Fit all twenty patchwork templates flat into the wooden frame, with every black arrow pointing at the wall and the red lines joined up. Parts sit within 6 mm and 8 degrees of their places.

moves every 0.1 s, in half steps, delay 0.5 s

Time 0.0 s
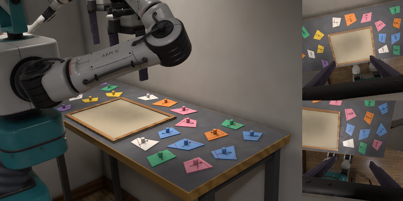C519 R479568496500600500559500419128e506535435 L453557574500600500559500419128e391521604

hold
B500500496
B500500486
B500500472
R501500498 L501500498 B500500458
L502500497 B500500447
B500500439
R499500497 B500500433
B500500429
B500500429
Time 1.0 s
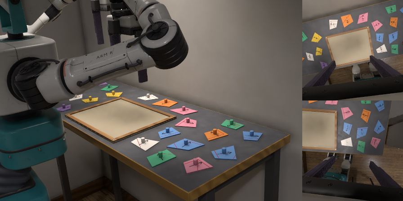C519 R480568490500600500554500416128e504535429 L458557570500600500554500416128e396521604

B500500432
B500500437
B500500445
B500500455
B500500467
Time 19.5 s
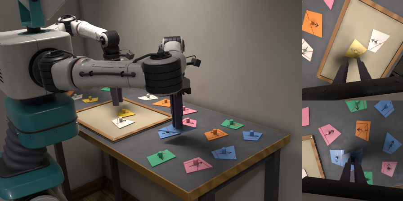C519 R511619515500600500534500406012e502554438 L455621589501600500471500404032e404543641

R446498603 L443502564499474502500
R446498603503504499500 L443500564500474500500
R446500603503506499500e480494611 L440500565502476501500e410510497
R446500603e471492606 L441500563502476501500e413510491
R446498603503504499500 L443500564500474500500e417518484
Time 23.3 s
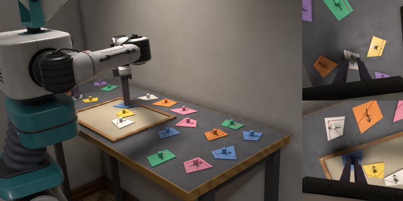C519 R464628605500600500521500402012e484556532 L397630652500600500555500417032e323558639

R506472497 L506462494
R516470493 L512460486
R531476486 L527466474499498502500
R550482478500502500500 L544474456
R570488471 L560480440500496500500
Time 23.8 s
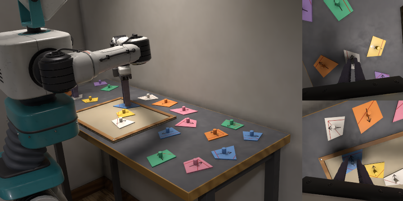C519 R464628605500600500521500402032e484556532 L397629652500600500555500416012e323558639

R584494465500502500500 L570488427500494500500e571476534
R588498463 L575494421498496499500e582466533
R589500461500502500500 L577496422498496499500e593468531
R589500461 L574498423498494499500e602476524
R589500461498502499500 L575500421498494499500e606478517
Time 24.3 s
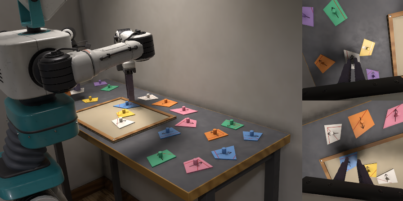C519 R471621602500600500521500402032e488553528 L403620646500600500556500417012e328556642

R589502461498504499500 L571504428e602480508
R591502462 L561510438498496499500e590488501
R583506464500502500500 L546520452e565494498
R571512469 L529530470
R554514478 L515532486
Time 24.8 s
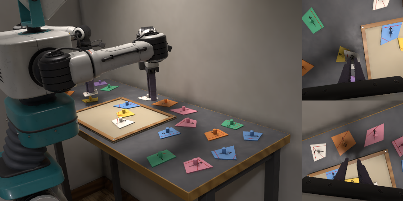C519 R495620591500600501519501402032e498552516 L423618625499600501560501420012e353548651

R534516485 L506526494
R518514492 L500518500
hold
hold
L500500500
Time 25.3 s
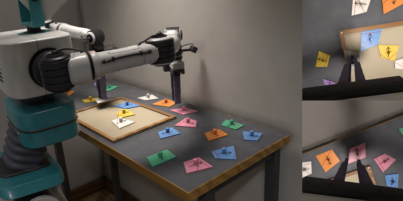C519 R518622581499600500517500401032e503553507 L438622609499600500562501422012e376545651

hold
hold
R500506500
R502512501 L499502497500498500500
R503518499 L499504497
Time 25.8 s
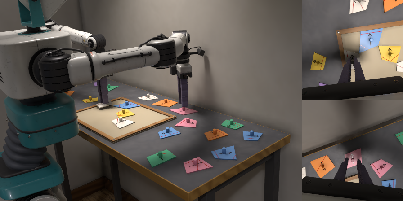C519 R523624579500600500517500401032e504555506 L438626609500600500562500422012e377547651

R500518500 L500506500
R500516500 L500508500
R500512500 L500508500
R500510500 L499506502
R500506500 L499504502
hold
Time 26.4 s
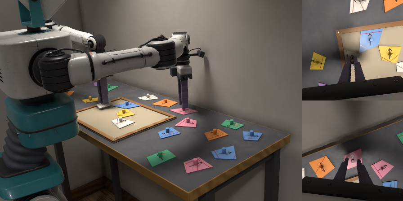C519 R523627579500600500517500401032e503556507 L438627609500600500563500422012e378547651

hold
R500502500500502500468 L500500500500500500521
hold
hold
hold
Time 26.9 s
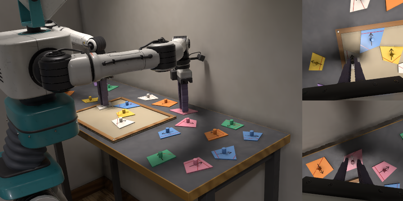C519 R523630579500600500517500401032e503557507 L438628609500600500563500422012e378548651

hold
hold
R500490500 L500494500
R500472500 L500482500
R495460497500498500500 L505472503
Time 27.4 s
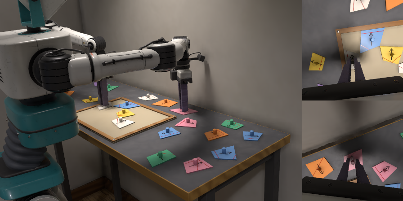C519 R523630579500600500516500401012e503558507 L438628609500600500563500422017e378548651

R482460494 L514472508500498500500
R459466490500496500500 L531476513500494500500
R436472484500492500500 L550480522500490500500
R414480476499488502500 L566488529500486500500
R398488473499488502500 L580496534500484500500e554494487
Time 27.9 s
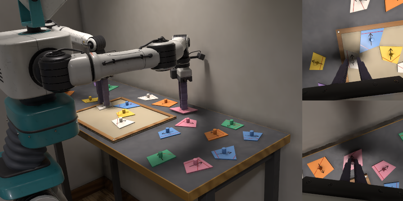C519 R523627579500600500516500401011e504556507 L438627609500600500563500422033e377547651

R388494470499488502500 L588498539500484500500e561494482
R384496468499486502500 L588498539501484498500e563496479
R394502471498486503500 L588502539501484498500
R409510478498490503500 L588504539501484498500
R429520482499492502500 L581506535501484498500
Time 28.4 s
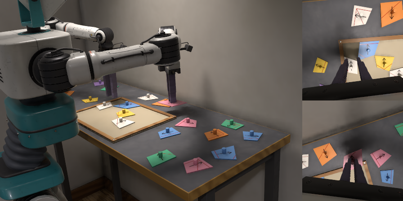C519 R509619576501600501522501403011e506551500 L449621614500600500569500427033e384545650

R454530487499494502500 L570510531504486498500
R476532493 L553516524504490498500
R492528498 L536518518501494498500
R497520501 L519514511501496498500
L507506504
